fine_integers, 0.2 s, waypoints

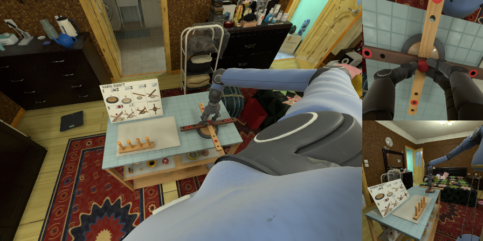R 520 -573 106, -3 0 -100, 25 97 0, 19, tips 0 -23 176, 15 19 178, -15 17 178. Base. Head -34 52. Camera 117 -53 940, 50 -34 -80, -56 -83 0
52005,-57261,10560,-3937,-30899,-19,1861,0,-2297,17649,1517,1884,17777,-1517,1744,17770,0,0,0,-5989,9154

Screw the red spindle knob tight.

51964,-57207,10616,-10519,-29276,0,411,0,-942,17163,1517,860,17391,-1517,803,17426,-9,-9,2,-5959,9153
